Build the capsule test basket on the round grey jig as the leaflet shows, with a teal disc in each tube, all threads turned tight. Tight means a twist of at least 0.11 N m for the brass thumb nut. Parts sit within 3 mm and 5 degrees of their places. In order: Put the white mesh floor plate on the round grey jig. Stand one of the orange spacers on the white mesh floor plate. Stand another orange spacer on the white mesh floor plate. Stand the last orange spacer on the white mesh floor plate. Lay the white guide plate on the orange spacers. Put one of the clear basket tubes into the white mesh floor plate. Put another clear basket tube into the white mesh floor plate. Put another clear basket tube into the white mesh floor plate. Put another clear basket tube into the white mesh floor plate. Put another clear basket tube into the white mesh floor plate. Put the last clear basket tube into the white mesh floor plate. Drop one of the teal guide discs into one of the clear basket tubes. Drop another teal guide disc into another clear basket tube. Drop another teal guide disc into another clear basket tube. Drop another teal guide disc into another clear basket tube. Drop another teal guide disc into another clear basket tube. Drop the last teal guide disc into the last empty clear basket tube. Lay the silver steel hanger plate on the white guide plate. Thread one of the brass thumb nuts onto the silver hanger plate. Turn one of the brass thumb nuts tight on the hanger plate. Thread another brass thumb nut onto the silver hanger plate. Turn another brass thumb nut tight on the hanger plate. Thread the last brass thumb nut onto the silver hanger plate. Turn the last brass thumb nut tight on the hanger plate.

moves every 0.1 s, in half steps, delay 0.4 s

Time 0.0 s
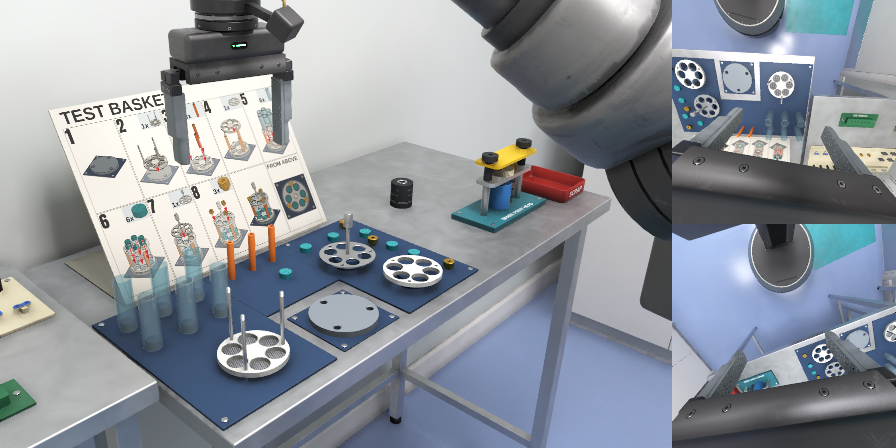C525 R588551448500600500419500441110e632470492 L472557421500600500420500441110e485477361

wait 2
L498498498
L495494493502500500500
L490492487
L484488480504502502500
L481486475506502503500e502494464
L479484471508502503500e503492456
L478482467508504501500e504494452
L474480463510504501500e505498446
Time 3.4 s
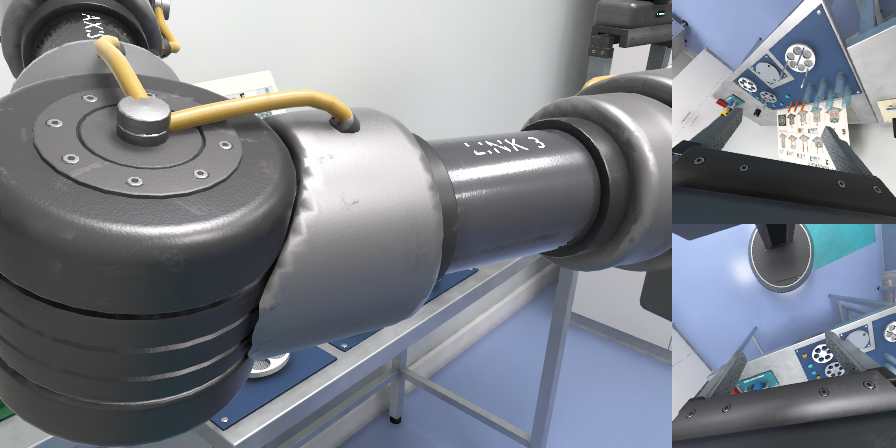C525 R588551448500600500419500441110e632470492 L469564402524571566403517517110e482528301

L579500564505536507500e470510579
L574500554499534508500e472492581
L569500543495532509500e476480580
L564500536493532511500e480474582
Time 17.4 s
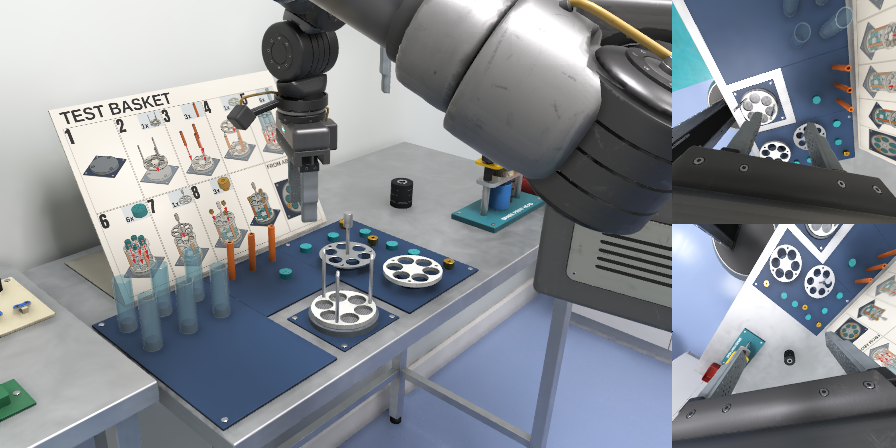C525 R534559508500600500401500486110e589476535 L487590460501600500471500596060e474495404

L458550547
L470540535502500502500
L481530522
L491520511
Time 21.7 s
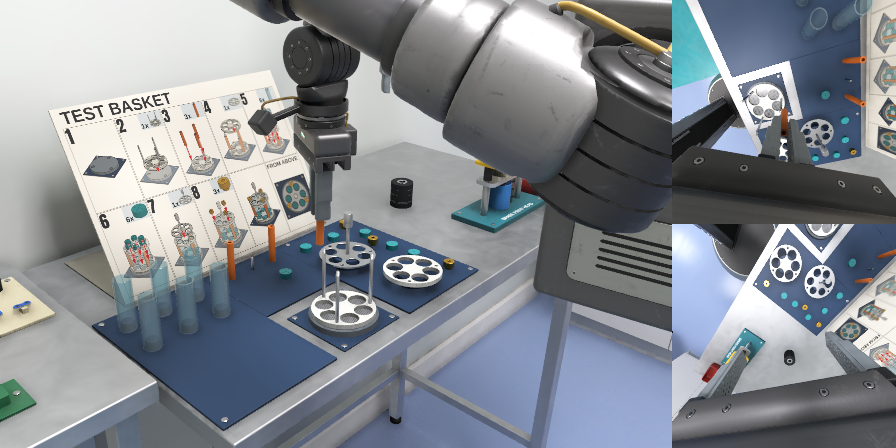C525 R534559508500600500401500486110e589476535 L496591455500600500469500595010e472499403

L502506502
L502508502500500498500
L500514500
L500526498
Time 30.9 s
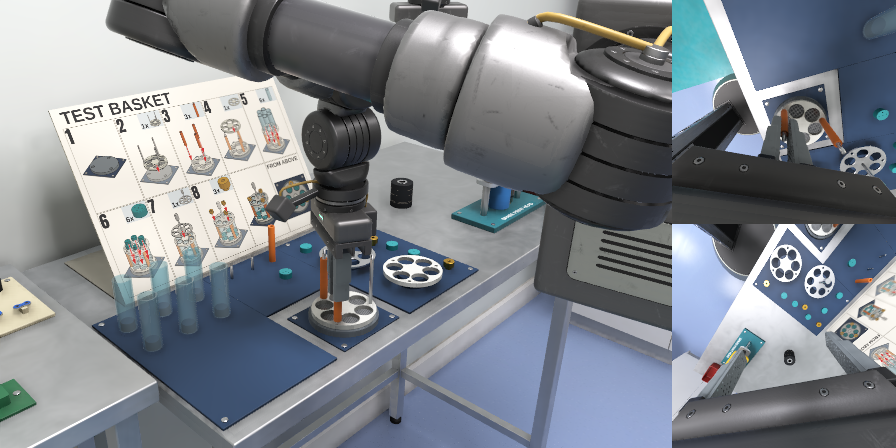C525 R534559508500600500401500486110e589476535 L501612438500600499469501595010e465514400

hold
hold
hold
R492500497500500500495 L500490500
R477498491 L500474500
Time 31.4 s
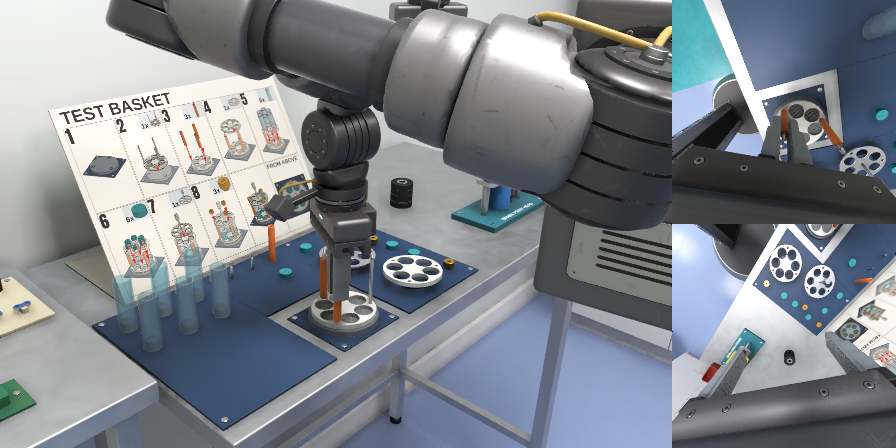C525 R534559508500600500401500486110e589476535 L501612439500600499469501595014e465514400

R456500484500500500486 L497454496
R438508480 L491438491
R422522476500500500489 L482430482
R409534471 L469426470
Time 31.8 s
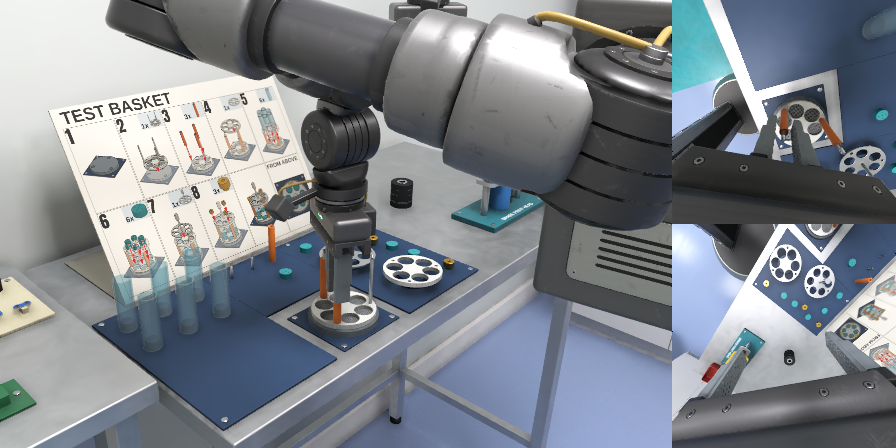C525 R533559508500600500401500486105e587476534 L501611439500600499469501595021e465512400

R401546468500500502488 L455434456e490448422
R399558467 L443448443e486458405
R403568470502500502489 L434464433e481476397
R407574472 L427476426e479490391
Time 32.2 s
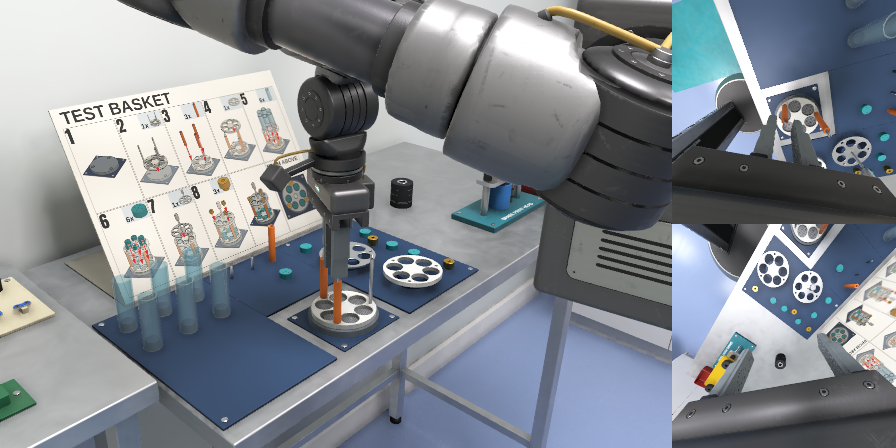C525 R521562504501600500401501486085e573478528 L499599436500600499469501595021e464502392

R411578473500500500488 L421486424500500500500e483500391
R414584475 L421494424e487506392
R420588476500500502489 L421498424e493512396
R428594479 L423502424e496518403
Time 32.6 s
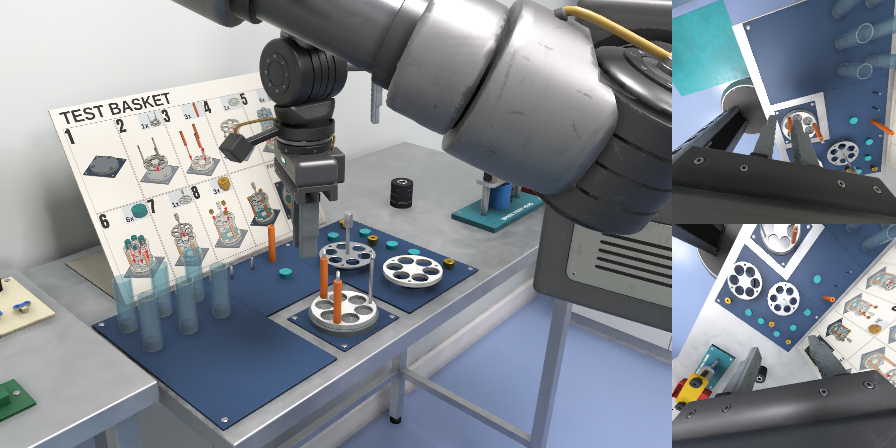C525 R501574498500600500401500486062e555488518 L487589425500600500469500595021e461496372

R440590482502500502493 L428506429e501518413
R451578486 L441506440
R465560490502500502497 L455506456
R478542495500500502500 L471504470
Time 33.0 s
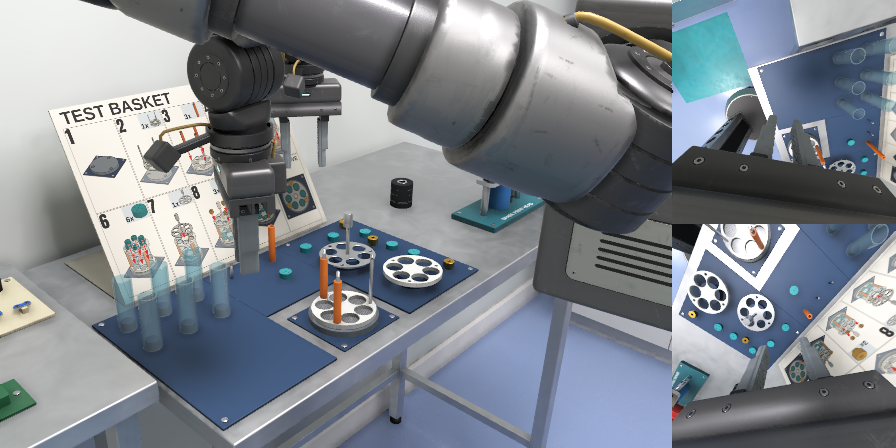C525 R486588493501600499401501486038e543498509 L473588411500600500469500595021e459498355

R490526499 L484502484
hold
L498500500
L500500500
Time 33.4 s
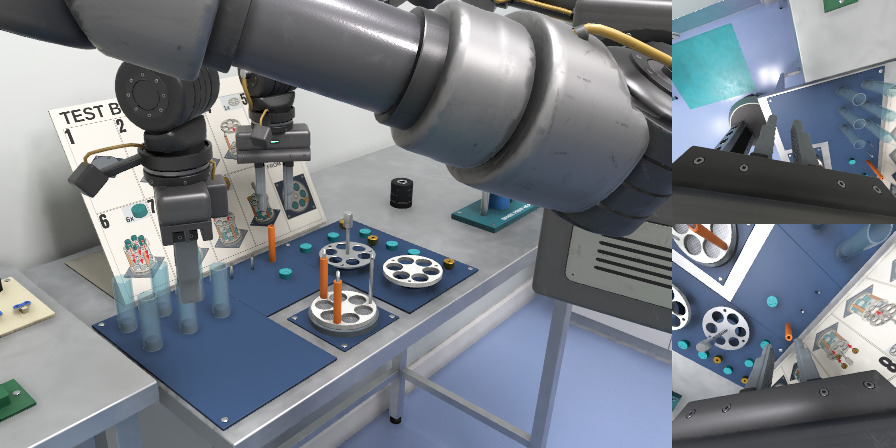C525 R475605490501600500401501486028e533514499 L460589398500600500469500595021e460502339

hold
R500502500
R500516502
R500534504
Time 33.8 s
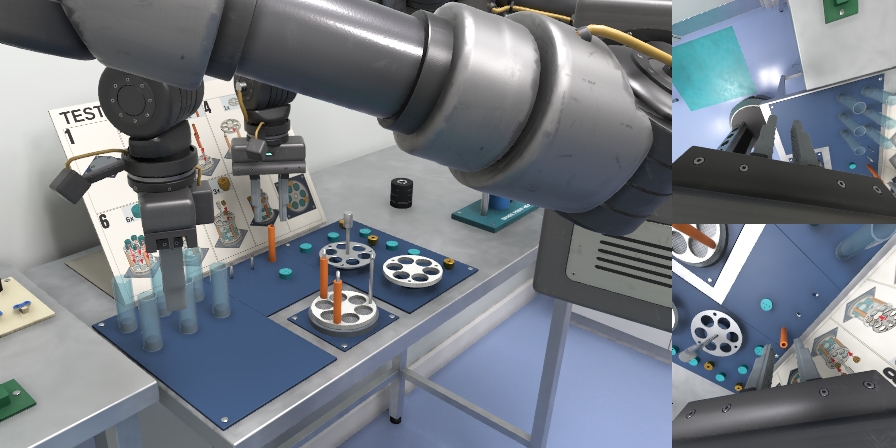C525 R474608490500600500401500486028e533515498 L459589396500600500469500595021e460502339

R500542504
R500542502
R502526500
hold
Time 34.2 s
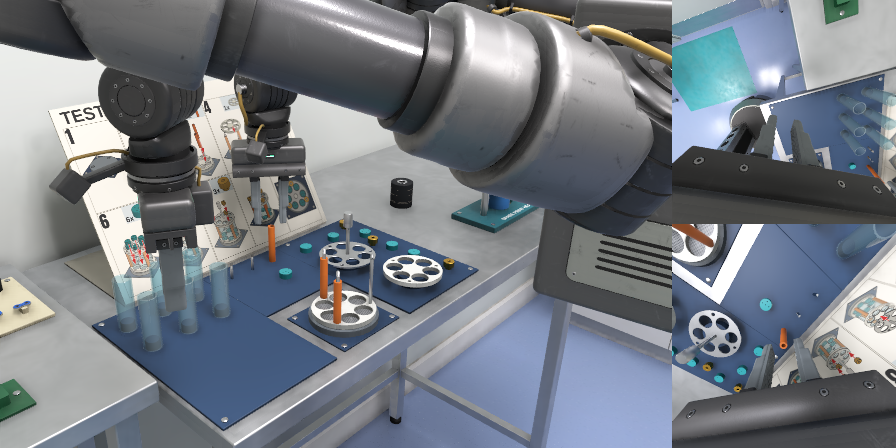C525 R474610490500600500401500486028e532517498 L459589396500600500469500595021e460502339

hold
R500498500500500500479
hold
hold
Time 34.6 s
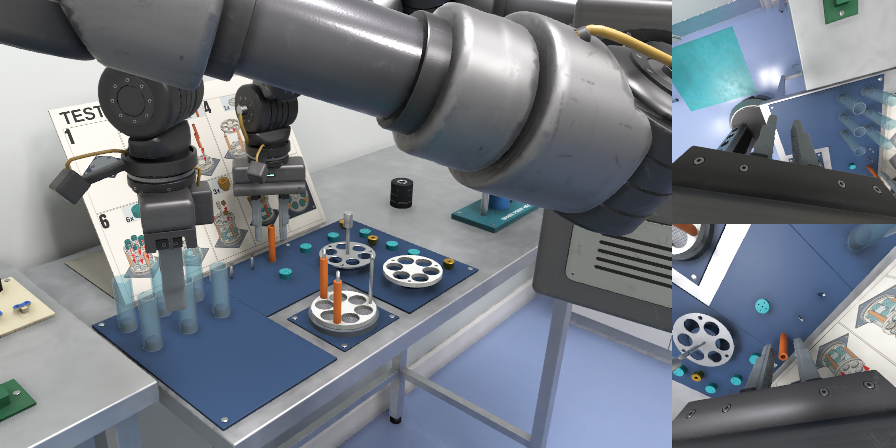C525 R474616490500600500401500486028e532521498 L459589396500600500469500595021e460502339

hold
hold
hold
R500480500
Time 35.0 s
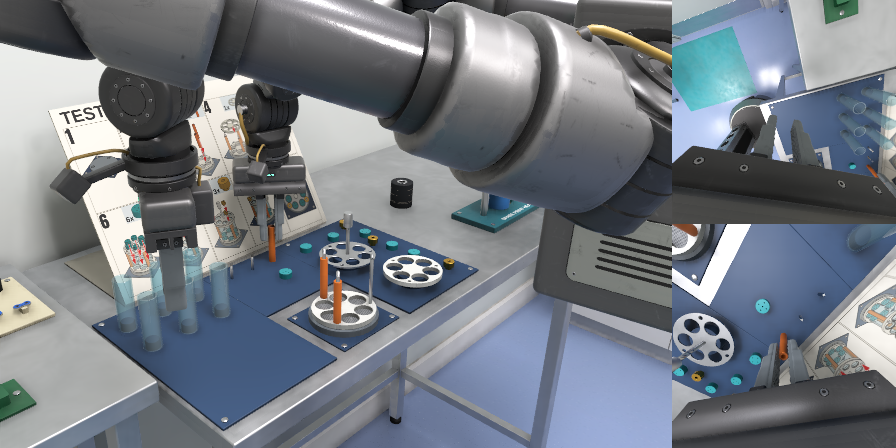C525 R474616490500600500401500486010e532521498 L459589396500600500469500595021e460502339

R502460498
R507438495
R516428486
R530422469
R544426455
R558440441
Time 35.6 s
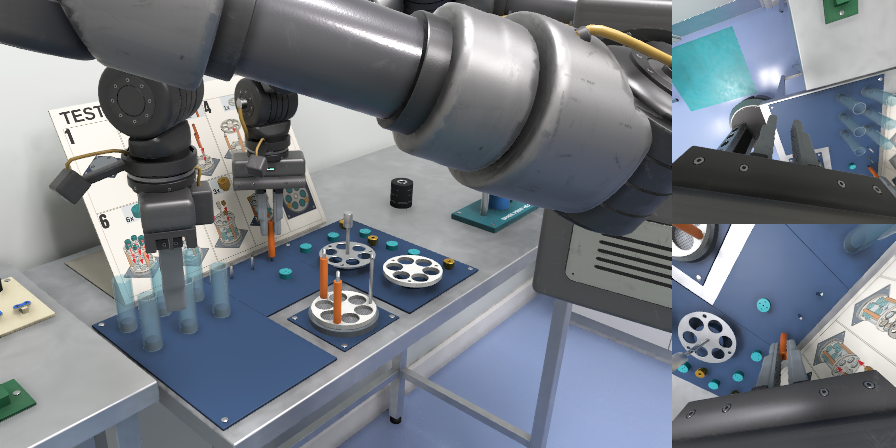C525 R474611490500600500401500486010e533516499 L459589396500600500469500595021e460502339

R571456430
R578472421
R583480416
R587492412
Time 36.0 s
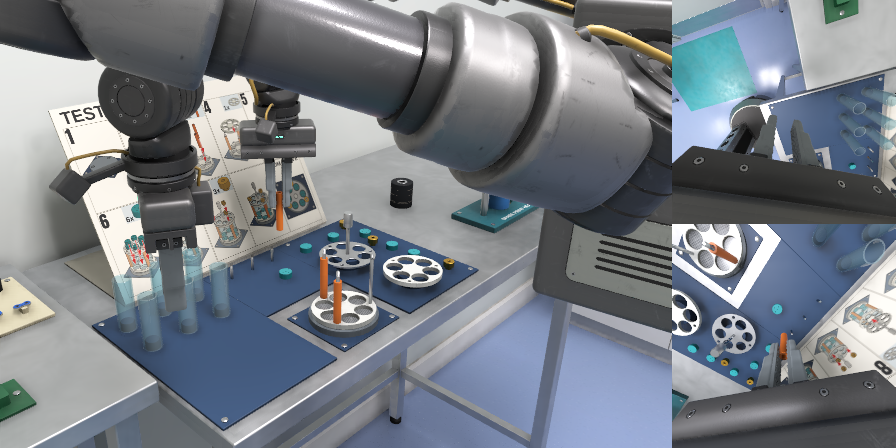C525 R481596483500600500401500486010e538503502 L459589396500600500469500595021e460502339

R585498414
R574502425
R560502439
R542504457
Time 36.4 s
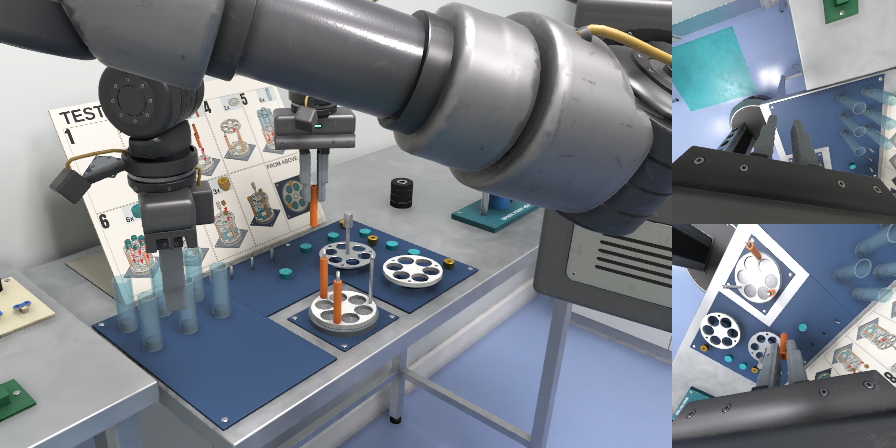C525 R494591470500600500401500486010e541499505 L459589396500600500469500595021e460502339

R528504471
R514504486
hold
R502500500
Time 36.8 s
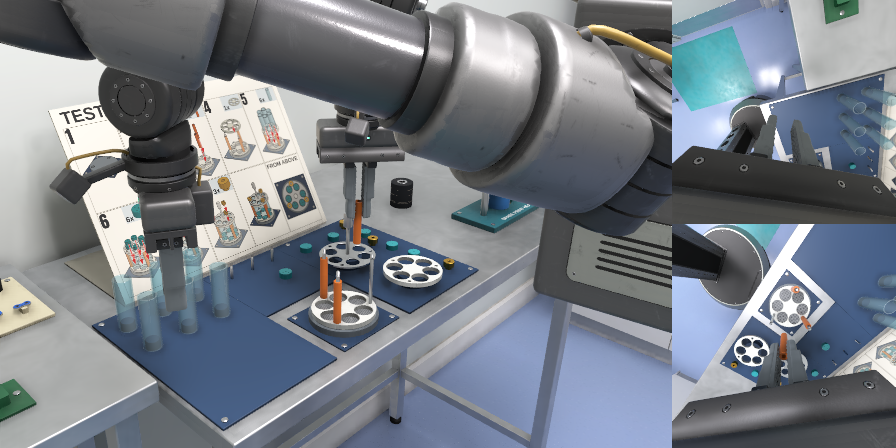C525 R510591453500600500401500486010e540497502 L459589396500600500469500595021e460502339

hold
hold
R500502500
R500506500
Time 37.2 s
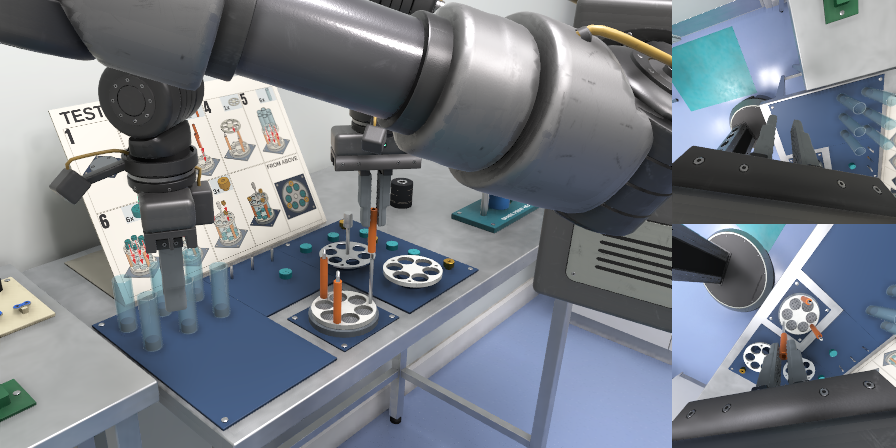C525 R513591451500600500401500486010e539498501 L459589396500600500469500595021e460502339

R500510500
R500514500
R500528500
R502542500
R502556500
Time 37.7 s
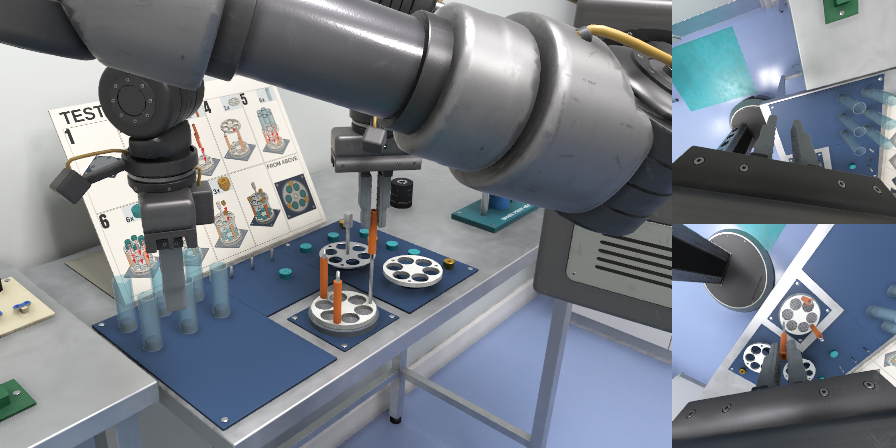C525 R513592451500600500401500486010e539499501 L459589396500600500469500595021e460502339

R502570502
R498564502e485540494
R500554502
R502538500
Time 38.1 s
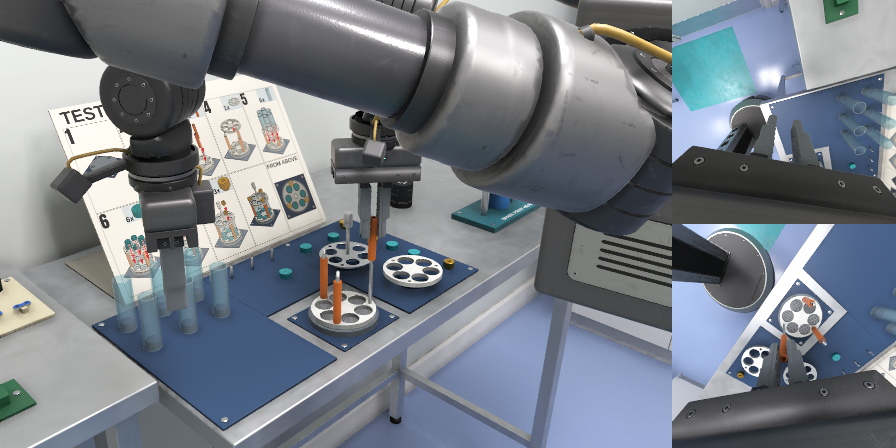C525 R513599451500600500401500486010e537504501 L459589396500600500469500595021e460502339

R502524500
R500510500
R500504500
hold
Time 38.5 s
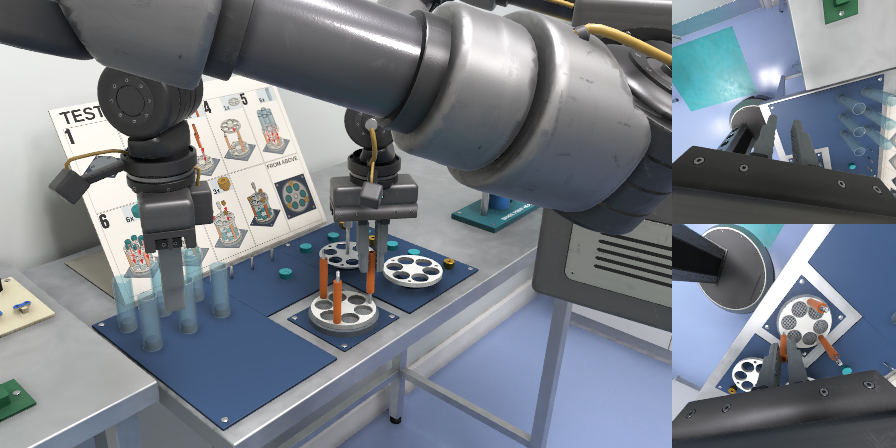C525 R513611451500600500401500486010e534511500 L459589396500600500469500595021e460502339

hold
hold
hold
R500500500500500500511
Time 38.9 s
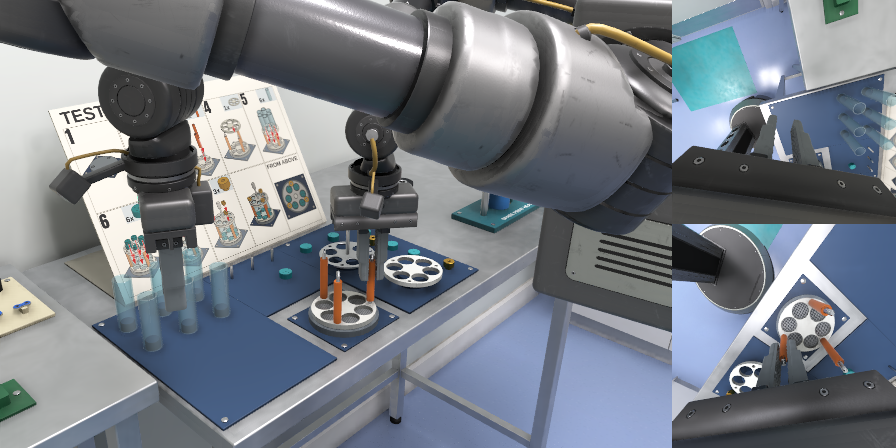C525 R513612451500600500401500486010e534512500 L459589396500600500469500595021e460502339

hold
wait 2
R500492500
R500476500
R502454502500500500505
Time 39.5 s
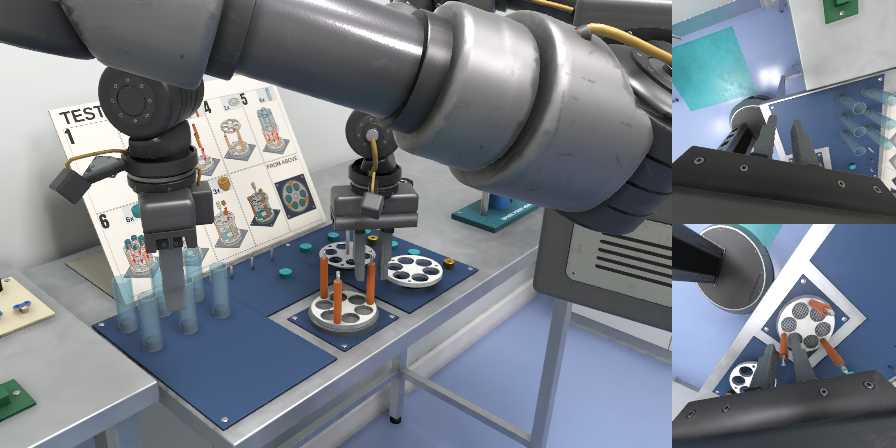C525 R513612451500600500401500486021e534512500 L459589396500600500469500595021e460502339

R503438504
R509434511500500500512
R517440524
R528460536500500500517
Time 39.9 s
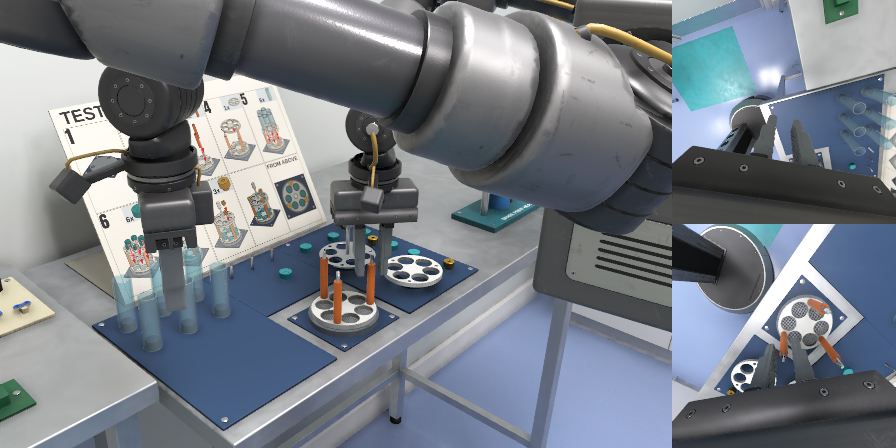C525 R513609451500600500401500486026e534511500 L459589396500600500469500595021e460502339

R537486545
R542516554500500500523
R543540556
R542558554500500500525
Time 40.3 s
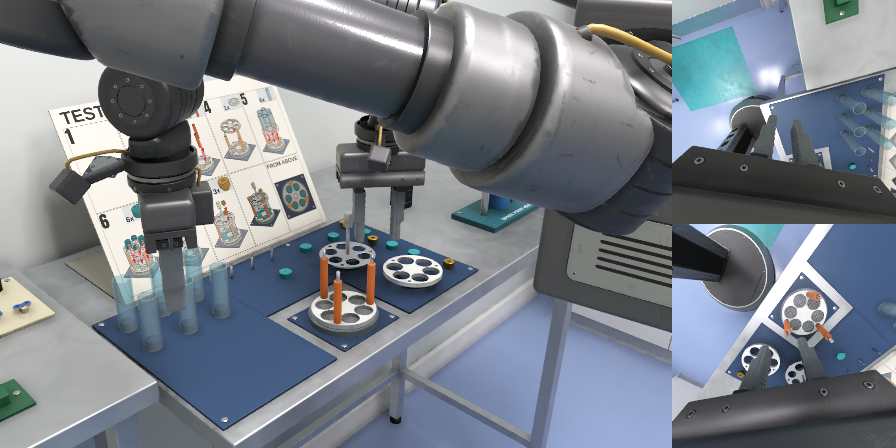C525 R515597454500600500401500486045e539502503 L459589396500600500469500595021e460502339

R538570549
R533570542500500498516
R526560533e505544523
R519546523502500500505
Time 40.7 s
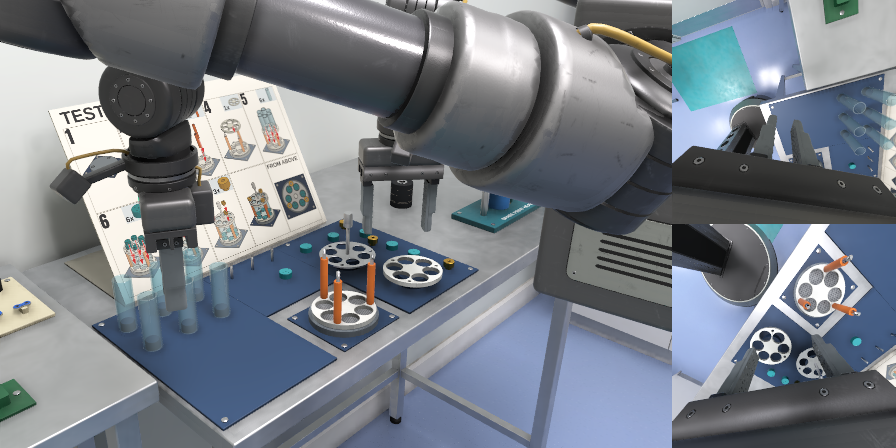C525 R524603466500600500401499486089e545505516 L459589396500600500469500595021e460502339

R512532514
R507520507
hold
R500502502
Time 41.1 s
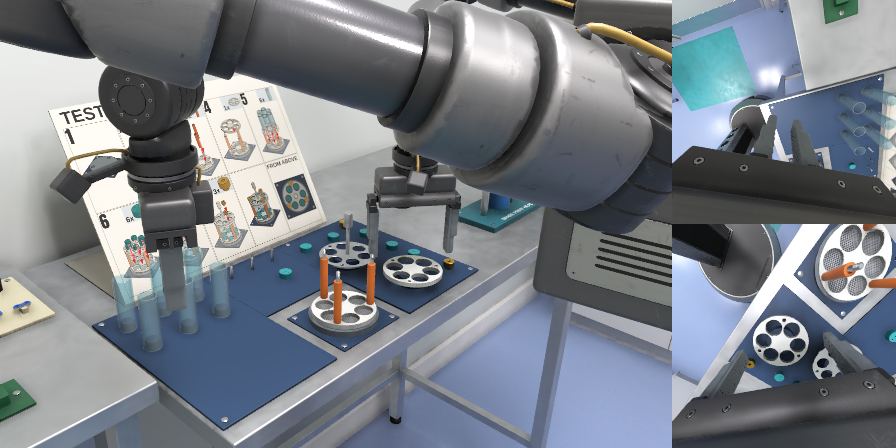C525 R529614472500600500401500486110e546513522 L459589397500600500469500595021e460502339

hold
hold
R500512500
R498524502
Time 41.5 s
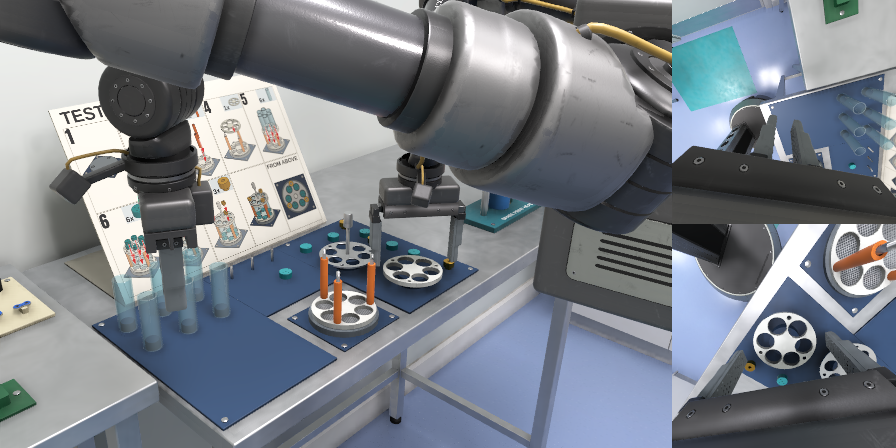C525 R531618474500600500401500486110e546516523 L459589396500600500469500595021e460502339

R500532502
R500528500
R500516500
hold
hold
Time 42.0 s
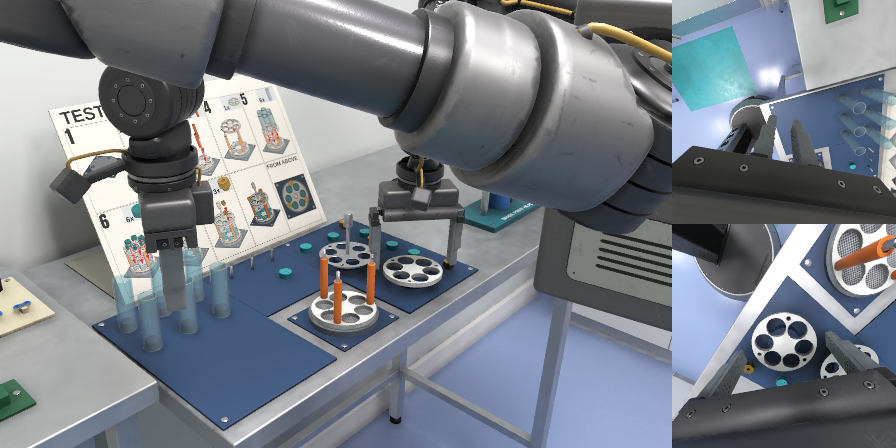C525 R530620474500600500401500486110e546520523 L459589396500600500469500595021e460502339

R502500500500500500476
hold
hold
hold
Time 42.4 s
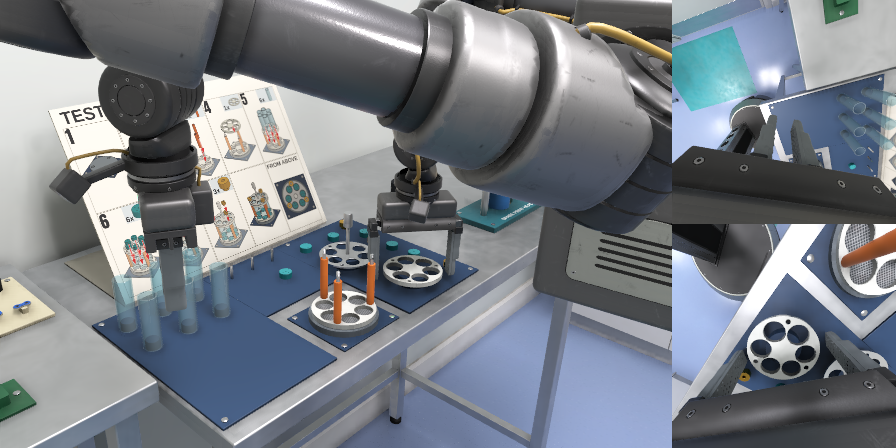C525 R530623474500600500401500486110e545522523 L459589396500600500469500595021e460502339

hold
hold
hold
hold
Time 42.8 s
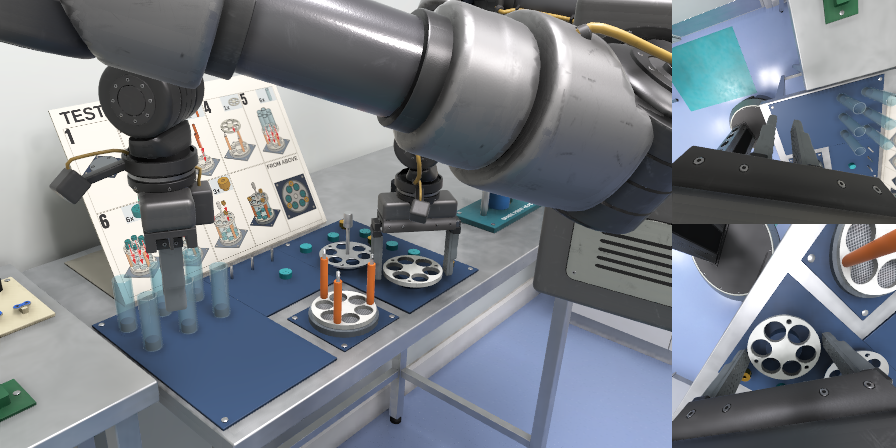C525 R531624474500600500401500486095e545522523 L459589396500600500469500595021e460502339

R500492500500506500500
R498486500500512500500
R498478498500520500500
R498474498500526500500
R498468498500532500500
R497466496500536500500
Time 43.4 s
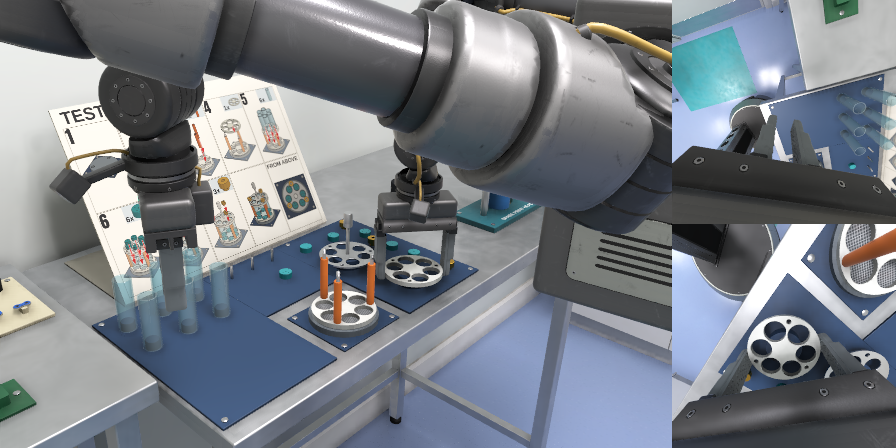C525 R531623474500600500401500487091e545521523 L459589396500600500469500595021e460502339

R495466493500538500500
R493466493500540500500
R491466491500540500500e501470492
R489470489500540500500e499470490
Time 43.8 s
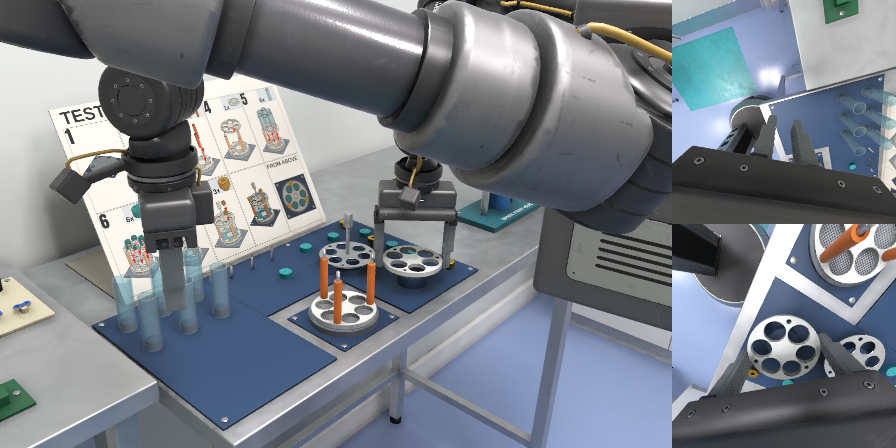C525 R530618474500600500400500504091e546518523 L459589396500600500469500595021e460502339

R486472486500540500500
R486472486500540500500
R484474484500540500500
R482476484500540500500
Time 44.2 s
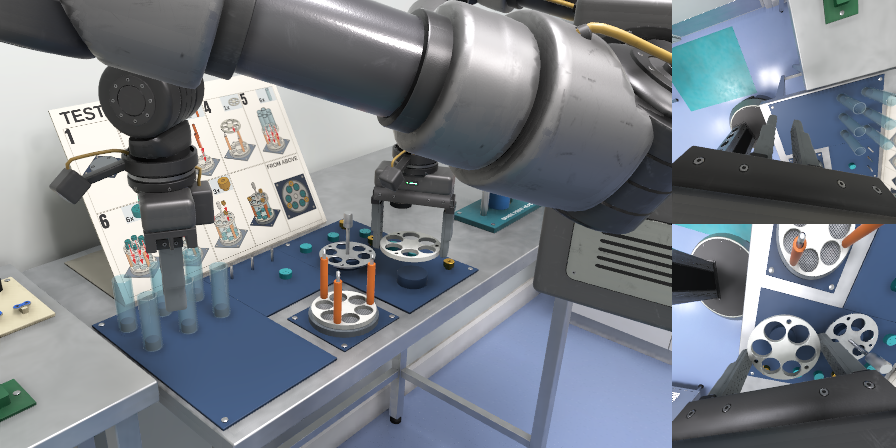C525 R529611472500600500405500531091e547513522 L459589396500600500469500595021e460502339

R480480481500540500500
R480482481500540500500
R479484477500540500500
R478484479500538500500
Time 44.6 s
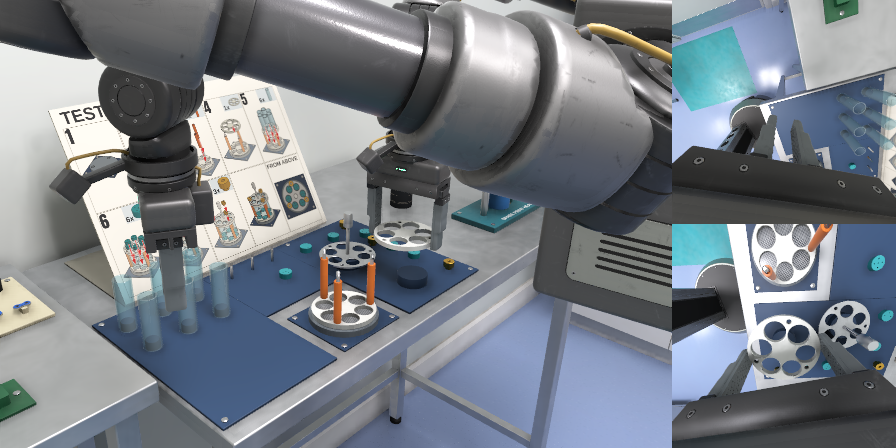C525 R526606469500600500418500557091e546508520 L459589396500600500469500595021e460502339

R476486479500538500500
R477488477500540500500
R477492477500540500500
R477494477500540500500
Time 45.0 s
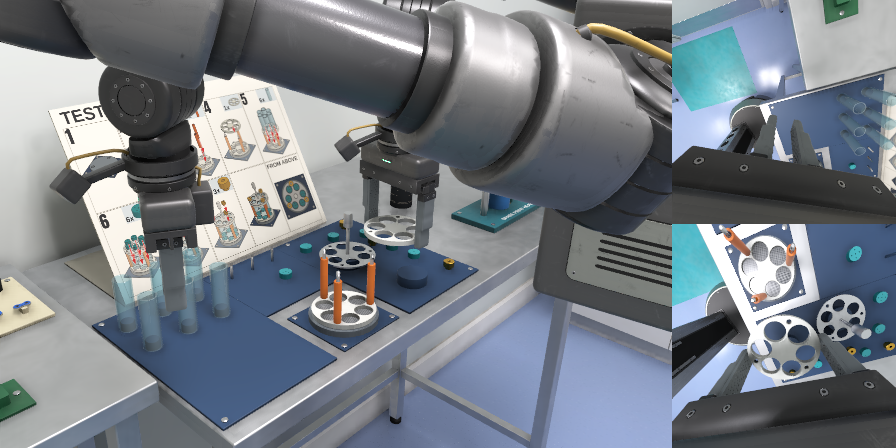C525 R522602466500600500437500577091e544507516 L459589396500600500469500595021e460502339

R475496477500540500500
R475498475500540500500
R477500475500540500500
R477500477500540500500e486500470
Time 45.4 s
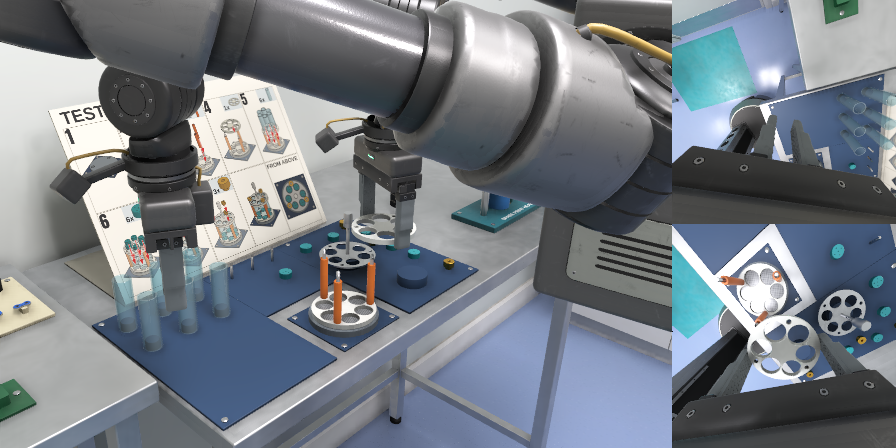C525 R517600461501600500460500592091e541506511 L459589396500600500469500595021e460502339

R477502477500540500500e488486464
R475504477500538502500e488486464
R477508477500538502500e488500470
R478510479500538500500
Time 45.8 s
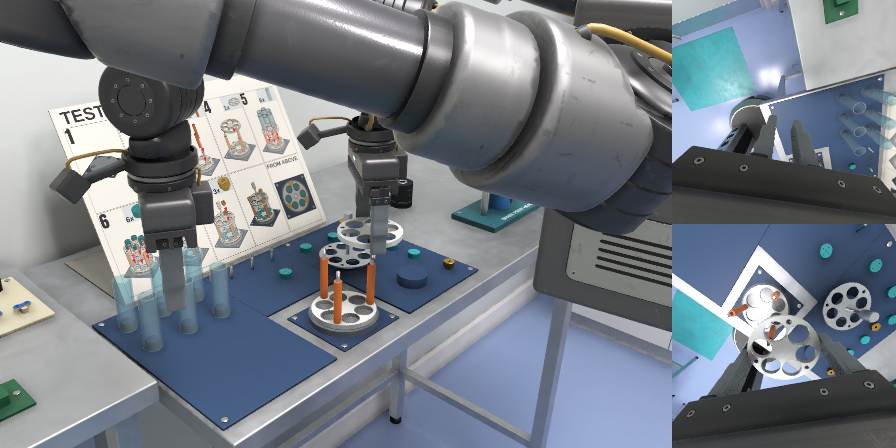C525 R511599456501600500491500600091e537508505 L459589396500600500469500595021e460502339

R482512484500534500500
R486510486500528500500
R491508491500520500500
R495506493500512500500
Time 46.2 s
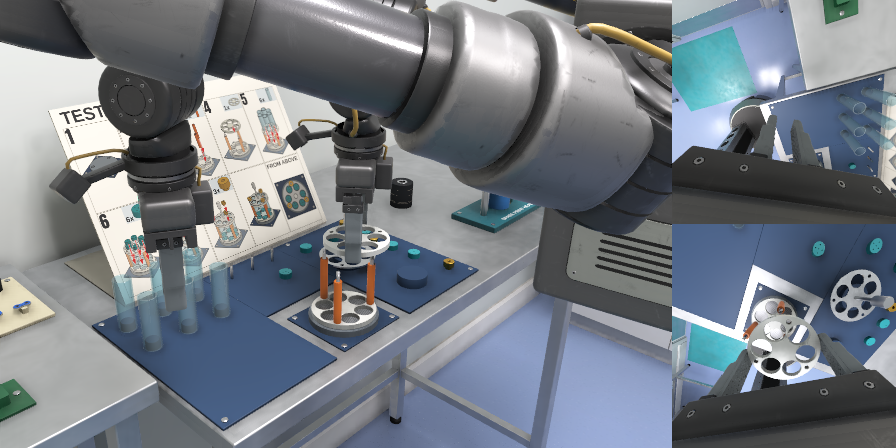C525 R506600451500600500518500598091e535507499 L459589396500600500469500595021e460502339

R498502498500506500500
hold
R500500500
hold
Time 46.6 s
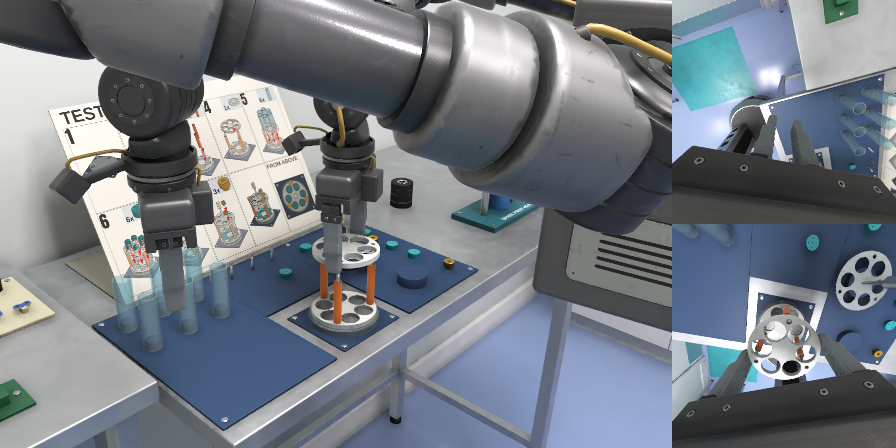C525 R504602449501600500535500594091e533510497 L459589396500600500469500595021e460502339

R500500500
R500500500
R500504500500500502500
R502508500
R502510500
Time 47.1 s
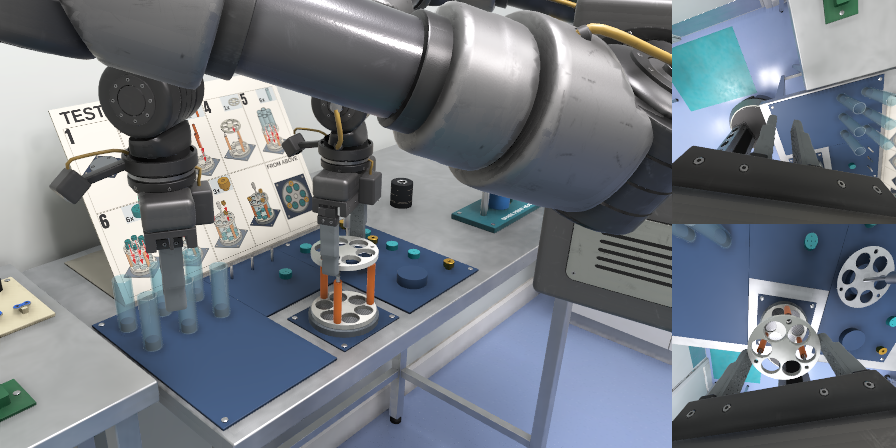C525 R503603448501600500537500593091e533510496 L459589396500600500469500595021e460502339

R502512500
R500514500
R500514500
R500514500
R500510500
